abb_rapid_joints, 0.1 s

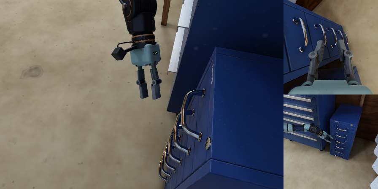R joints -37 -18 97 -14 -34 -108, 323 201 461, 65 31 -70, -23 -79 -57, 34. Torso joints 25. Base. Camera 634 238 923, -54 -11 -83, -24 97 3
MoveAbsJ [-36.8,-18.1,96.7,-14.1,-34.1,-108.1], vmax, fine, tool0;
g_MoveTo 33.7;
Set_torso [25.3];
Set_base [0.0,0.0,0.0];

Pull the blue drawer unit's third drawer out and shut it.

MoveAbsJ [-34.8,-16.3,95.3,-7.8,-36.0,-100.6], vmax, fine, tool0;
Set_base [-0.1,0.0,0.0];
